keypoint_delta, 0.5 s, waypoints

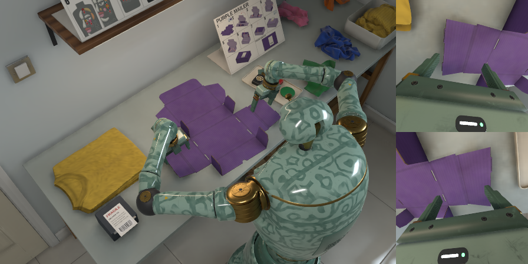R 297 1345 1160, -16 98 -12, 81 20 55, 100. L -86 1345 891, 17 98 12, 81 -20 55, 100. Base. Camera 1422, 0 80 60, 100 0 0

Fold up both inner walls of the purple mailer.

R514537509505505503506498504 L486537491495505496493497496 B500500500
